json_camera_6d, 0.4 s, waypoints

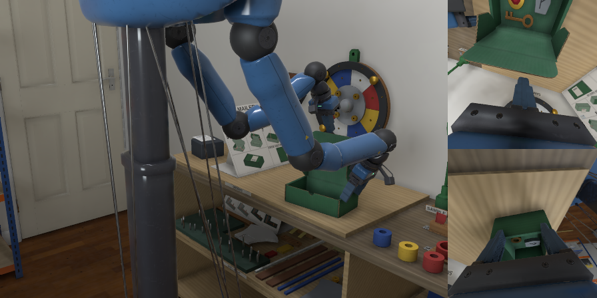R 426 150 1567, -31 79 53, -68 21 -70, 74. L 383 -75 1680, 33 82 47, -70 -12 70, 0. Base. Camera 685, 0 -96 -29
{"right": {"position": [0.426, 0.150, 1.567], "rotation": [0.663, 0.580, -0.474, -0.683, 0.208, -0.700], "gripper": 0.074}, "left": {"position": [0.383, -0.075, 1.680], "rotation": [-0.628, 0.563, -0.537, -0.704, -0.115, 0.701], "gripper": 0.000}, "base": [0.000, 0.000, 0.000]}

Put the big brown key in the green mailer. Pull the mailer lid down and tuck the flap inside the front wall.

{"right": {"position": [0.425, 0.163, 1.571], "rotation": [0.662, 0.582, -0.472, -0.685, 0.214, -0.697], "gripper": 0.075}, "left": {"position": [0.345, -0.044, 1.646], "rotation": [-0.628, 0.563, -0.538, -0.704, -0.115, 0.701], "gripper": 0.000}, "base": [0.000, 0.000, 0.000]}
